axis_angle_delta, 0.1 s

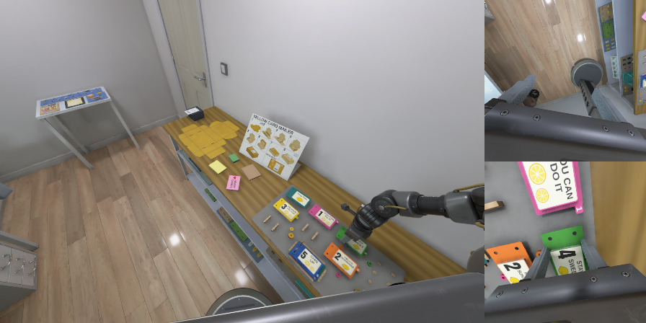R 344 -532 37, 0 0 -100, 55 -83 0, 60. L 349 468 570, 0 0 -100, 0 -100 0, 110. Base. Head -7 46. Camera 130 -10 819, 69 -9 -72, -12 -99 0

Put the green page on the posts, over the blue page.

right position: -0.1 0.3 0.9; gripper: 5.9
left position: 0.0 0.0 0.0
base: 0.0 0.0 0.0
